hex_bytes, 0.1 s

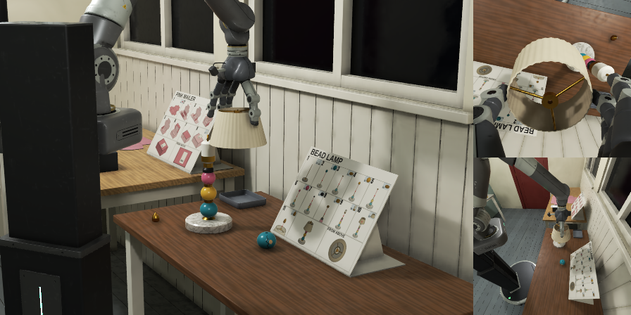R 2 361 2122, 0 100 0, -61 0 79, 126, tips 0 -79 176, 30 95 176, 0 70 178, -30 98 175. Base. Camera 749, 0 23 97, 100 0 0

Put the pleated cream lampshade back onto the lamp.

7F891F7877F98087BE45B800800800800800800800800800800800800800800800
